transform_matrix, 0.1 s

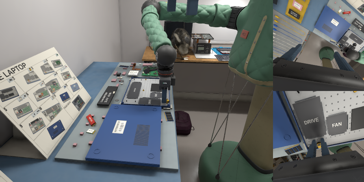R 661 155 38, -1 0 -100, -31 -95 0, 16. L 740 462 445, 0 0 -100, 0 -100 0, 110. Base. Camera 921 911 467, -15 -89 -44, -98 18 -1
right matrix: 0.952 -0.307 -0.010 0.661 -0.307 -0.952 -0.001 0.155 -0.010 0.004 -1.000 0.038; gripper: 0.016
left matrix: 1.000 0.001 -0.002 0.740 0.001 -1.000 0.000 0.462 -0.002 0.000 -1.000 0.445; gripper: 0.110
base: 0.000 0.000 0.000

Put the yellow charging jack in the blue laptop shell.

right matrix: 0.952 -0.307 -0.009 0.661 -0.307 -0.952 0.000 0.155 -0.008 0.003 -1.000 0.039; gripper: 0.026
left matrix: 1.000 0.001 -0.003 0.740 0.001 -1.000 0.000 0.462 -0.003 0.000 -1.000 0.445
